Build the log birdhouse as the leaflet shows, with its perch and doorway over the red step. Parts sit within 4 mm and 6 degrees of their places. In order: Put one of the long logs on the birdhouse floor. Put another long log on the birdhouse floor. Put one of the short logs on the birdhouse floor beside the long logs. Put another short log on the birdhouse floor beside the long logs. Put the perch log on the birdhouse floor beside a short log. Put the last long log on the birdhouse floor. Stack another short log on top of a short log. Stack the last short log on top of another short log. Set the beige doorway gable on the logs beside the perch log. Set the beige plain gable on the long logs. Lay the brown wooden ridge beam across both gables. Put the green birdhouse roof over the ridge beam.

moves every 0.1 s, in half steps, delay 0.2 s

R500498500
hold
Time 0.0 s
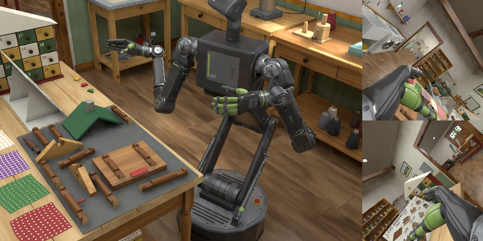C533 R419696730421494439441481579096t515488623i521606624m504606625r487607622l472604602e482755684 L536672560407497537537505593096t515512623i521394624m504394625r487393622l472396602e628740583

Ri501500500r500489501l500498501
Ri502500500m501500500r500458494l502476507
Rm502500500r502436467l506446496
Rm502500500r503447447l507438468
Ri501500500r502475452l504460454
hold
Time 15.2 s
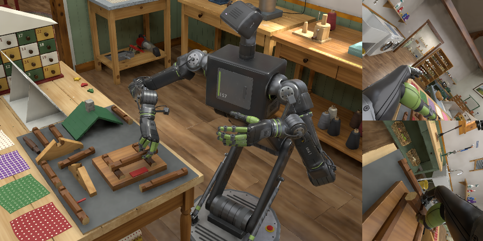C533 R465739562456585471555500416020t516530624i524565625m507565625r490543556l478542551e454722663 L538672515409497542542505591096t515512623i521394624m504394625r487393622l472396602e631740533

R501528506493496503500
R501532506
R501526504
R502520502
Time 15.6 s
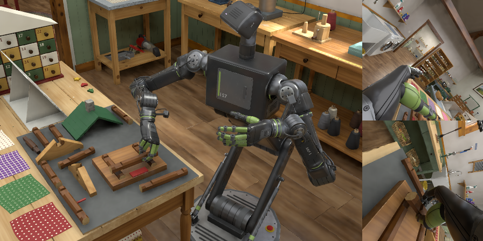C533 R465744563455584468556498417020t516530624i524565625m507565625r490543556l478542551e456723667 L538672515409497542542505591096t515512623i521394624m504394625r487393622l472396602e631740533

R500512500
R502508500
R502504500
hold
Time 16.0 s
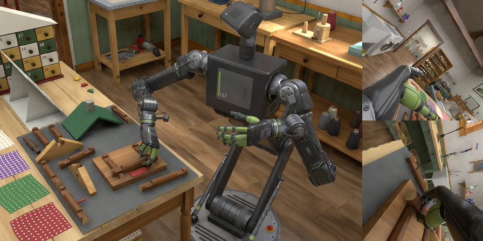C533 R465748563455584468556498417020t516530624i524565625m507565625r490543556l478542551e457724668 L538672515409497542542505591096t515512623i521394624m504394625r487393622l472396602e631740533

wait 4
Rt502513496i499493498m499494498
Rt501500500i500499500m500499500
Rt500498500i500502500m500502500
Rt500496500i500504500m500504500
R500500502t500493500i500508500m500509500r500499502l500499501
Rt500492500r501497503l501498505
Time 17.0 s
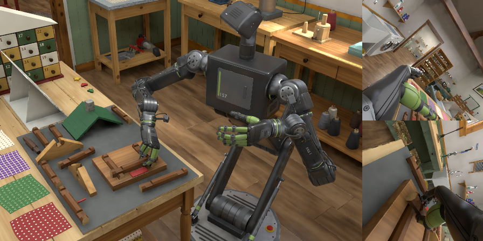C533 R465748562455584468556498417024t515527624i524566626m507567625r490543556l478542551e457724668 L538672515409497542542505591096t515512623i521394624m504394625r487393622l472396602e631740533

Rt500495500m500504500r500498506l500499503
Rr500499504l501498506
R502490500r500500503
R504472499r500500502
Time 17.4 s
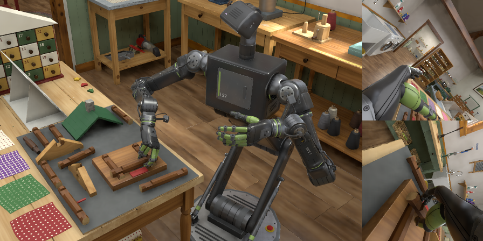C533 R465748563455584468556498417039t515520624i524573626m507574625r490540560l478540555e457724668 L538672515409497542542505591096t515512623i521394624m504394625r487393622l472396602e631740533

R512458492497500504500i499500500r500500502l500500502
R523454484495502507500r500500502
R537460472494502511500r500500502
R552470458493502517500r500500502
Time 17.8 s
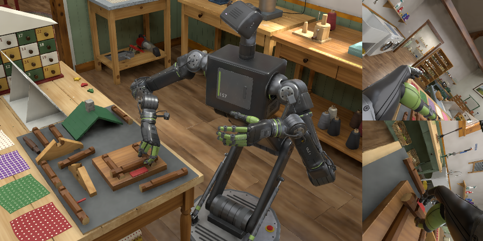C533 R467742561454582467556498417039t515520624i524574626m507574625r490540563l478539559e456724664 L538672515409497542542505591096t515512623i521394624m504394625r487393622l472396602e631740533

R559482452490504521500r500500502
R561496454489504518500
R556508459491504517500
R547518466493504515500
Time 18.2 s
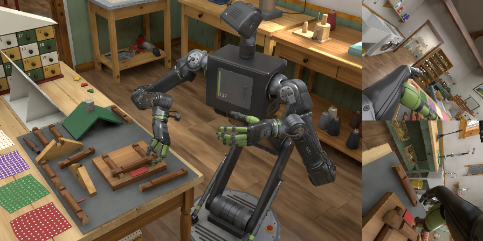C533 R478737552443574463554499416039t515520624i523574626m507574625r490540565l478539559e460732647 L538672514409497542542505591096t515512623i521394624m504394625r487393622l472396602e631740533

R535524474494502513500
R525532484494500509500
R513534494
R506530501
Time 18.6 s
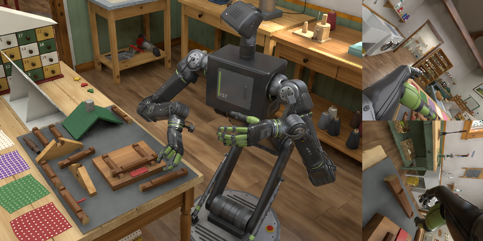C533 R486741544435565461552500414039t515520624i523574626m507574625r490540566l478539559e467739640 L538672514409497542542504591096t515512623i521394624m504394625r487393622l472396602e631740533

R502520502
R500510502
hold
hold
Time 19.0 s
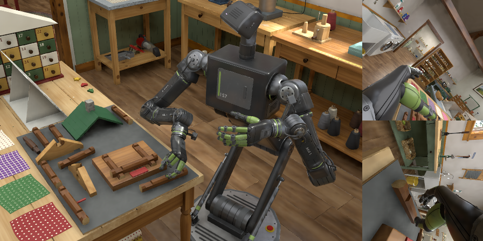C533 R488747544435565460552500414039t515520624i523574626m507574625r490540566l478539559e469741642 L538672514409497542542505591096t515512623i521394624m504394625r487393622l472396602e631740533

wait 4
R500496502
hold
R498498502
hold
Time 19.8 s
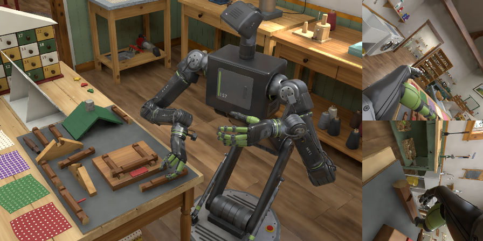C533 R488746544435565460552500414039t515520624i523574626m507574625r490540566l478539559e468740642 L538672514409497542542505591096t515512623i521394624m504394625r487393622l472396602e631740533

hold
R500504502498500502500
R497514504496500501500
R497528504
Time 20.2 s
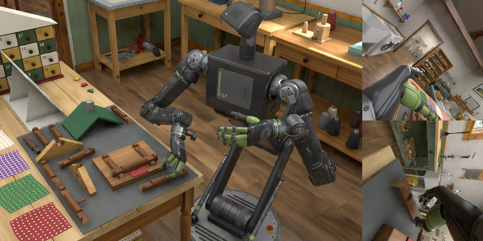C533 R487747544435564460552500414039t515520624i523574626m507574625r490540566l478539559e469741643 L538672514409497542542505591096t515512623i521394624m504394625r487393622l472396602e631740533

R497536504
R498530502
R500518502
R502508502
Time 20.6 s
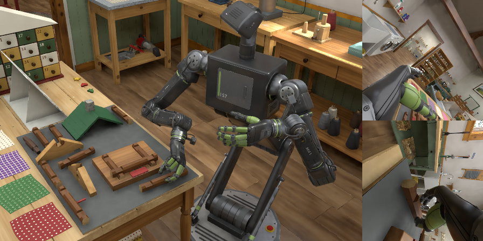C533 R487753544434564459552499414039t515520624i523574626m507574625r490540566l478539559e470742647 L538672514409497542542505591096t515512623i521394624m504394625r487393622l472396602e631740533

hold
hold
hold
Rt500504501i500494500m500496501
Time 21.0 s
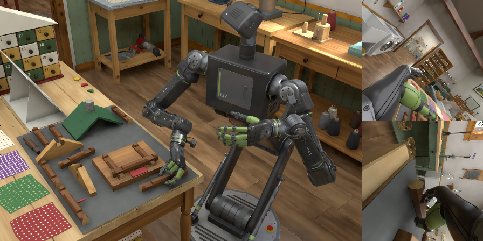C533 R487755544434564459552499414039t515520624i523574626m507574625r490540566l478539559e470743647 L538672514409497542542505591096t515512623i521394624m504394625r487393622l472396602e631740533

hold
Rt500504500i500494500m500495500
Rt500505500i500494500m500494500
Rt500506500i500494500m500494500
Ri500496500m500495500
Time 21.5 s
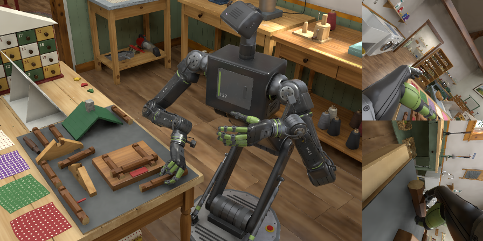C533 R487755544434564459552499414028t516524625i523567626m507568625r490540566l478539559e470743647 L538672514409497542542505591096t515512623i521394624m504394625r487393622l472396602e631740533

Rt499500500i500500499m500494500
Rt500507498i500495498m500497498
Rt501517495i499490497m499493497r500500498l501500498
Rt502528490i498486496m499490494r500500497
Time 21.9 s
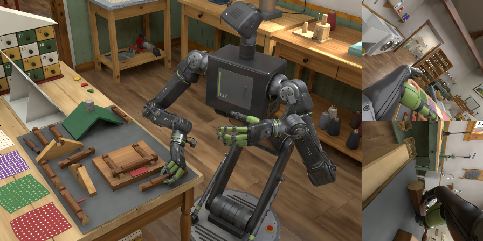C533 R487755544434564459552499414024t515526625i524564625m507564626r490540566l478539559e470743647 L538672514409497542542505591096t515512623i521394624m504394625r487393622l472396602e631740533

R500490502t503529490i498486496m499488495l501501497
R500474502m499487495r500500497
R495458505t503527490r500500497l501500498
R488448508i498485495l500500498
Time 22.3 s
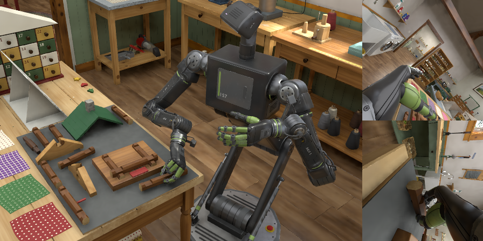C533 R487753544434564459552499414020t515528624i524563625m506564625r490540563l479540556e470742646 L538672514409497542542505591096t515512623i521394624m504394625r487393622l472396602e631740533

R476448518m500489495r500500497l500500498
R464450532
R448456544500498498500r500501497l500501498
R434462553
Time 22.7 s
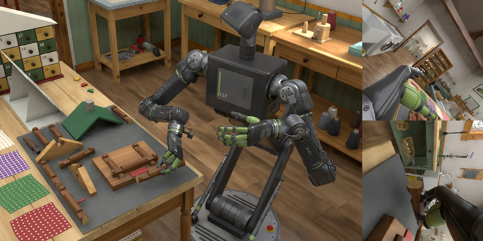C533 R482742548434564459552499415019t515529624i525564626m506563625r490540560l479540554e464737648 L538672514409497542542505591096t515512623i521394624m504394625r487393622l472396602e631740533

R429470559
R431480559500498500500t504525491r499501498l500501498
R433486555
R436488554
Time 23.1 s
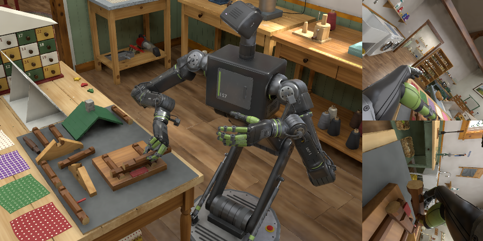C533 R467736560436564458554499416019t515529624i525564626m506563625r490541557l478541552e456724666 L538672515409497542542505591096t515512623i521394624m504394625r487393622l472396602e631740533

R441492548i496484494r500502499
R445496545
R452500540502498500500
R457502535
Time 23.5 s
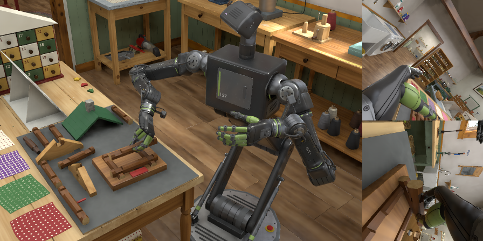C533 R454735570436564458554499416019t516529624i524564626m506563625r490543556l478542551e454708683 L538672515409497542542505591096t515512623i521394624m504394625r487393622l472396602e631740533

R462504530
R467508527
R478514521
R488520512
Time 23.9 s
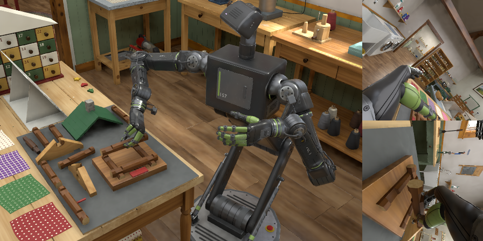C533 R445736577436565458555500416019t516529624i524564626m506563625r490543556l478542551e455697691 L538672515409497542542505591096t515512623i521394624m504394625r487393622l472396602e631740533

R495516505500500502500
hold
hold
hold
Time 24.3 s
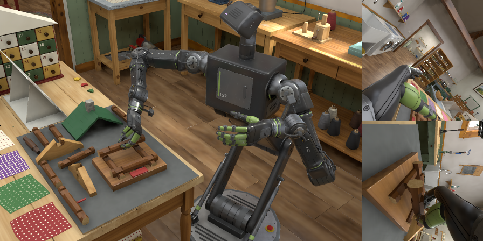C533 R444740579436564458555500417019t516529624i524564626m506563625r490543556l478542551e455695692 L538672515409497542542505591096t515512623i521394624m504394625r487393622l472396602e631740533

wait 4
R502498498
hold
hold
hold
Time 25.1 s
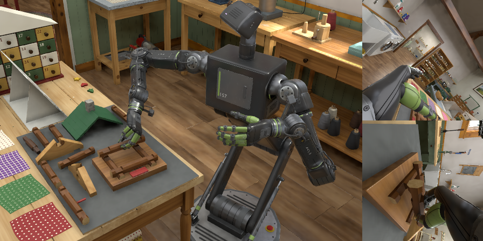C533 R444740578436564458555500416019t516529624i524564626m506563625r490543556l478542551e455696692 L538672515409497542542505591096t515512623i521394624m504394625r487393622l472396602e631740533

R502504500490498496500
R502512500483496493500t502525491i498483494m500490496
R504514503481494493500
R504512501483496495500
R504518501490498496500
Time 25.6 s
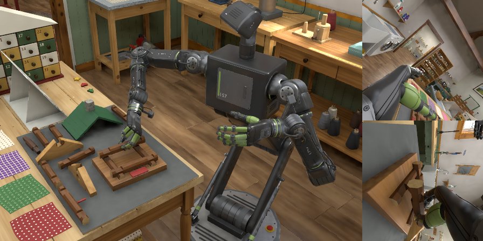C533 R444742578439563451556491418019t516529624i524564626m506563625r490543556l478542551e456695694 L538672515409497542542505591096t515512623i521394624m504394625r487393622l472396602e631740533

R504524501
R500518500
R500512500
R502508500
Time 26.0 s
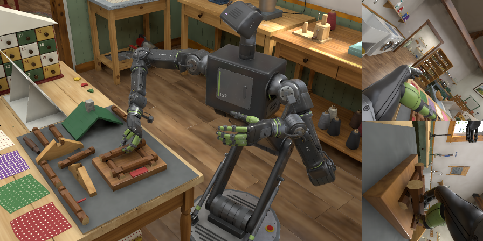C533 R445746578442561447557484420019t515529624i525563626m507563625r490543556l478542551e457698695 L538672515409497542542505591096t515512623i521394624m504394625r487393622l472396602e631740533

R502506500
hold
hold
hold
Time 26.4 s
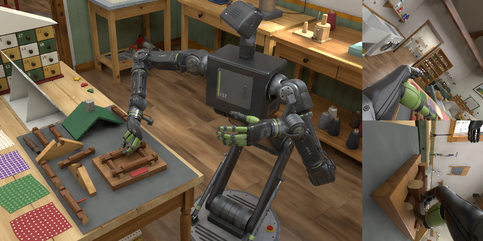C533 R444747578441561447557485420019t515529624i525563626m507563625r490543556l478542551e458699695 L538672515409497542542505591096t515512623i521394624m504394625r487393622l472396602e631740533

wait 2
Rt502513496i498491497m499495498
Rt500499500i500499500m500499500
Rt500498500i500502500m500502500
Rt500496500i500504500m501505500
Rt500492500i500511500m500511500r500499502l500499501
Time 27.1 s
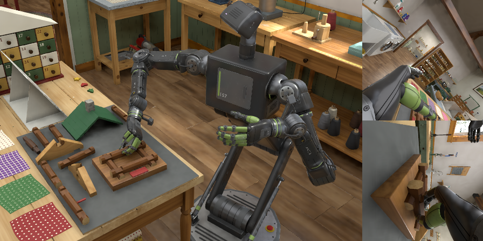C533 R445748578441561447557485420022t515527624i525564626m507563625r490543556l478542551e458699695 L538672515409497542542505591096t515512623i521394624m504394625r487393622l472396602e631740533

Rt500492500i499509500m500511500r500496504l501497503
Rt500495500i499506500m500506500r500499505l501498505
Rt500499500i499501500m500501500r500499503
R501490496t500501500r500501505l500500502
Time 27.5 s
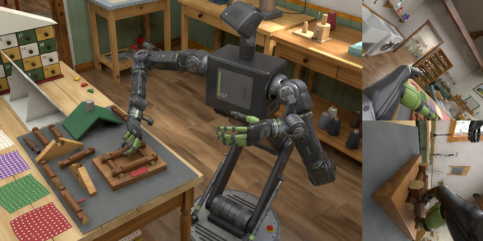C533 R445748578442561447557485420040t515519624i524574626m507575625r490540559l479539554e458699695 L538672515409497542542505591096t515512623i521394624m504394625r487393622l472396602e631740533

R501474492500502500500l500500502
R496464489502508500500
R488464488502514498500r500500502l500500502
R479468490502520498500l500500502
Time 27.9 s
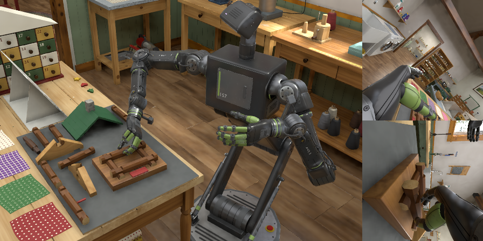C533 R444744577440561449555485418039t515520624i524574626m507574625r490541564l478539557e457698694 L538672515409497542542505591096t515512623i521394624m504394625r487393622l472396602e631740533

R470474497504526499500
R461478501504528499500r500499501l501500502
R454478506505532497500
R449480511505534497500
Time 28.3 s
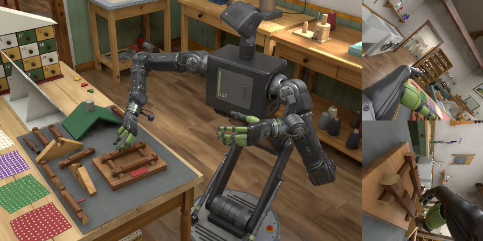C533 R437738576433564462539487409039t515520624i524574626m507574625r490541565l478539559e456702691 L538672515409497542542505591096t515512623i521394624m504394625r487393622l472396602e631740533

R447482515505536497500
R444486517505536497500
R442488520505536495500
R441488522503536494500
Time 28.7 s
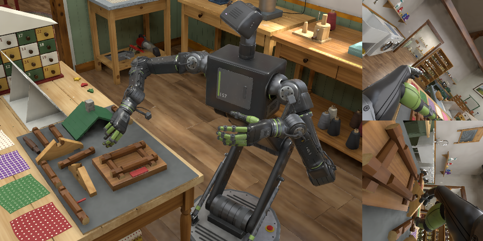C533 R424735580428567483513490401039t515520624i524574626m507574625r490540566l479539560e455706687 L538672515409497542542505591096t515512623i521394624m504394625r487393622l472396602e631740533

R441488524503536496500
R438490528503536496500
R438492530503536494500
R438494532503536494500
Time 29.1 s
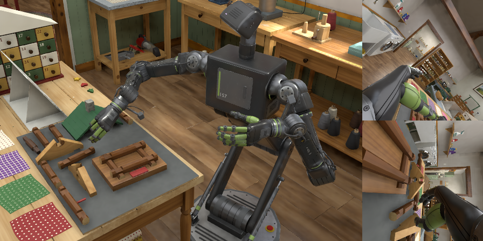C533 R411733586429570505485492401039t515520624i524574626m507574625r490540566l479539560e454710682 L538672515409497542542505591096t515512623i521394624m504394625r487393622l472396602e631740533

R436496531503538494500
R433496535503538494500
R433498537501536496500
R434500539501534496500
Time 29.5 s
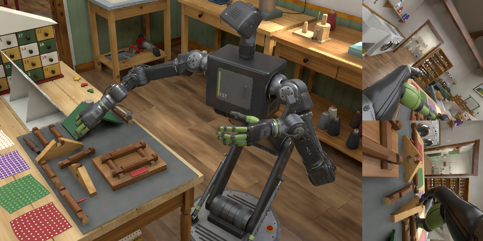C533 R396733594437573526457495410039t515520624i524574626m507574625r490540566l479539560e453712675 L538672515409497542542505591096t515512623i521394624m504394625r487393622l472396602e631740533

R436500540501534496500
R438502540501532496500
R442506541501528496500
R446510541499526496500
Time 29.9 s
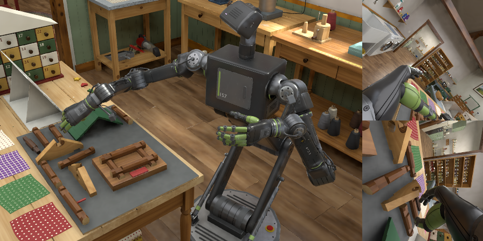C533 R381734603449576541435498424039t515520624i524574626m507574625r490540566l479539560e451714669 L538672515409497542542505591096t515512623i521394624m504394625r487393622l472396602e631740533

R450514540498524498500
R455518539500520498500
R463522536500516498500
R472524530500512500500
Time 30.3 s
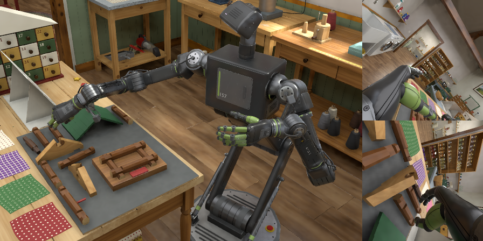C533 R370737612460577549422500437039t515520624i524574626m507574625r490540566l479539560e450714664 L538672515409497542542505591096t515512623i521394624m504394625r487393622l472396602e631740533

R482526523500508502500
R489528514
R496524510500502500500
R501516504
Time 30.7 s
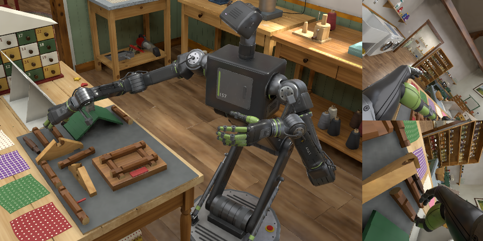C533 R365744617464578551419500442039t515520624i524574626m507574625r490540566l479539560e451715664 L538672515409497542542505591096t515512623i521394624m504394625r487393622l472396602e631740533

hold
R502500500
hold
hold
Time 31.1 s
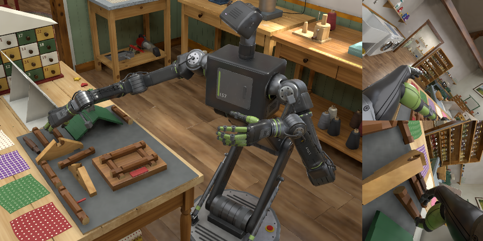C533 R364747617464578552418500443039t515520624i524574626m507574625r490540566l479539560e451716664 L538672515409497542542505591096t515512623i521394624m504394625r487393622l472396602e631740533

hold
R502502500498498502500
R500510498497498504500
R500524500
R502534500
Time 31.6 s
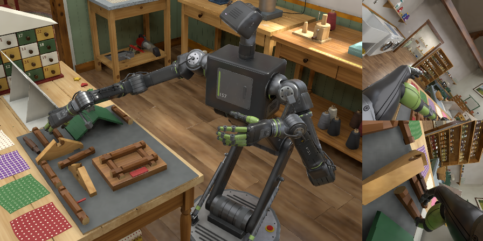C533 R364748617463578551419499442039t515520624i524574626m507574625r490540566l479539560e451716664 L538672515409497542542505591096t515512623i521394624m504394625r487393622l472396602e631740533

R502530500
R502518500
R502506500
hold
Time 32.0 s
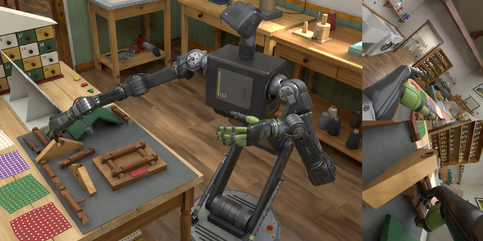C533 R364755617463578550419499442039t515520624i524574626m507574625r490540566l479539560e452719664 L538672515409497542542505591096t515512623i521394624m504394625r487393622l472396602e631740533

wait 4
R504496501
hold
hold
hold
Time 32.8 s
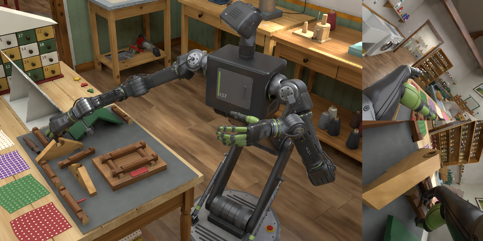C533 R364755617462578550419498442039t515520624i524574626m507574625r490540566l479539560e452719664 L538672515409497542542505591096t515512623i521394624m504394625r487393622l472396602e631740533

Rt500505500i500493500m500495500
R502496500
Ri500493500m500495500
Rt500504500i500493499m500495500
Rt500504500i500493499m500495500
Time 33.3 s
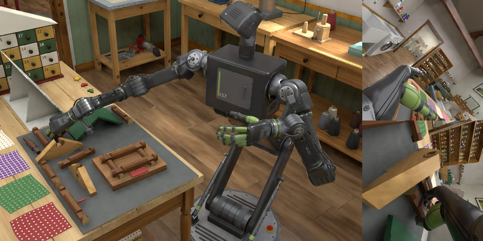C533 R364755617462578550419499442029t515524624i524567626m507569625r490540566l479539560e452719664 L538672515409497542542505591096t515512623i521394624m504394625r487393622l472396602e631740533

Rt500504500i500494500m500495500
Rt500499500i500499500m500495500
Rt500502500i499498500m500499500
Rt501512497i499494498m499496498r500500499l500500499
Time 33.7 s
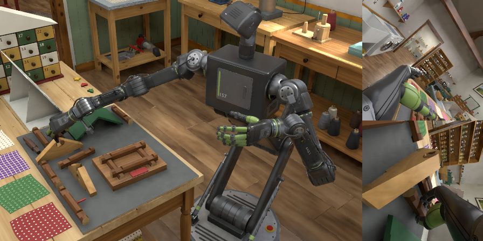C533 R364755617462578550419498442024t515525625i524563626m507564626r490540566l479539560e452719664 L538672515409497542542505591096t515512623i521394624m504394625r487393622l472396602e631740533

Rt502524493i498489496m499492496r500500497l500500497
Rt503530490i498486495m499488495
Rt503528490r500500497
R502486500i498485495m499487495r500500497l501501497
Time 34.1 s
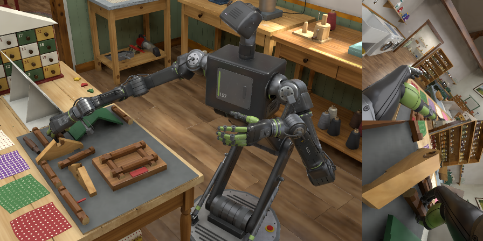C533 R364755617463578550419499442021t515527624i524562626m506563625r490540564l479539557e452719664 L538672515409497542542505591096t515512623i521394624m504394625r487393622l472396602e631740533

R502470500
R502452500r500500497
R502438498r500500497l500500498
R505428495e487472502
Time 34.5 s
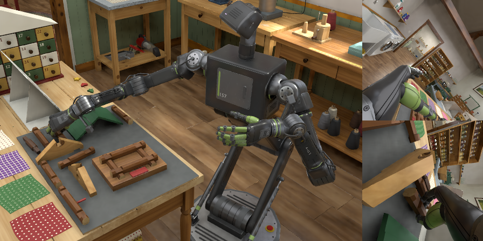C533 R364749617462578550419498442020t515528624i524563626m506563625r490540560l479540555e452717664 L538672515409497542542505591096t515512623i521394624m504394625r487393622l472396602e631740533

R508420489
R516414480m500487494r500501498l500501498
R526410466
R542420448
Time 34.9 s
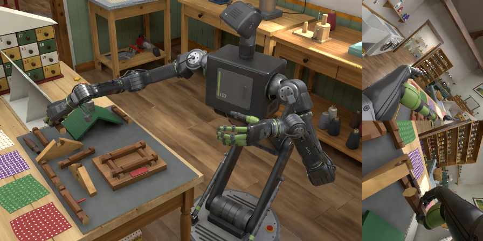C533 R366733615462578550419498442020t515528624i524563626m506563625r490540558l479540553e449711663 L538672515409497542542505591096t515512623i521394624m504394625r487393622l472396602e631740533

R559440433500502500500r499501499l500501499
R568460427
R575478422
R579494422502502498500r500502499
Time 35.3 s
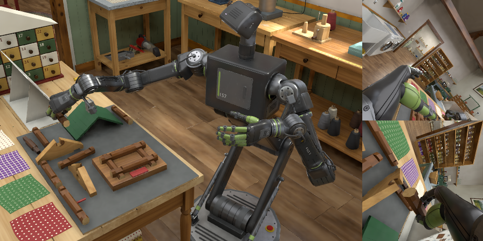C533 R377720601463578550418498442020t515528624i524562626m507563625r490542556l478542551e447710653 L538672515409497542542505591096t515512623i521394624m504394625r487393622l472396602e631740533

R580504425
R582512427
R582518429500502500500
R579522433
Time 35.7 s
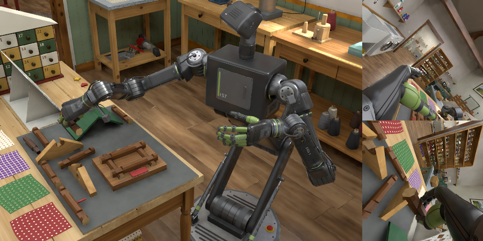C533 R395721585463578551418499443020t515528624i524562626m507563625r490543556l478542551e449714641 L538672515409497542542505591096t515512623i521394624m504394625r487393622l472396602e631740533

R578524437e520514447
R573526444500502498500
R570526449
R565526455
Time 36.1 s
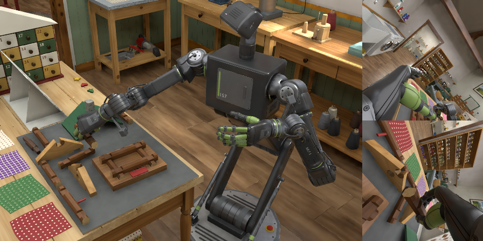C533 R411726571464578552417499444020t515528624i524562626m507563625r490543556l478542551e454717629 L538672514409497542542505591096t515512623i521394624m504394625r487393622l472396602e631739533

R560524462502500500500
R554524469
R550520468e550544458
R545518475e571562454
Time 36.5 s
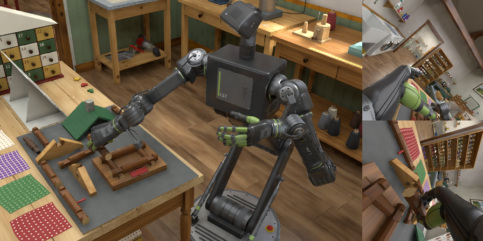C533 R425732562465578552417500445020t515528624i524562626m507563625r490543556l478542551e459721621 L538672514409497542542504591096t515512623i521394624m504394625r487393622l472396602e631740533

R541518485e559546468
R535508488e541526477
R526500490e537518476
R517498493e530512481
